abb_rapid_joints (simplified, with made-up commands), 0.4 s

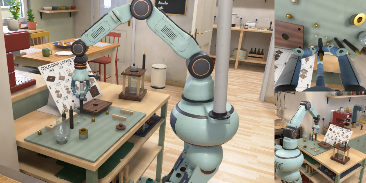R joints 2 39 87 0 50 -49, 561 -22 155, 0 -1 -100, 67 74 -1, 11, tips 0 -12 145, 12 7 145, -13 7 145. Torso joints 309. Base. Camera 262 1290 657, 1 -94 -33, -100 -3 4
MoveAbsJ [2.1,38.6,86.7,-0.2,49.6,-49.5], v10, fine, tool0;
g_MoveTo 10.9;
Set_thumb [0.0,-11.7,144.7];
Set_index [12.2,7.4,145.1];
Set_middle [-12.5,7.0,145.1];
Set_torso [309.5];
Set_base [0.0,0.0,0.0];

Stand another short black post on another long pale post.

MoveAbsJ [11.4,32.4,92.1,1.2,50.3,-51.2], v300, fine, tool0;
g_MoveTo 16.0;
Set_thumb [0.0,10.1,130.0];
Set_index [-15.7,-9.5,122.7];
Set_middle [15.7,-9.7,122.6];
Set_base [0.0,-0.1,0.0];
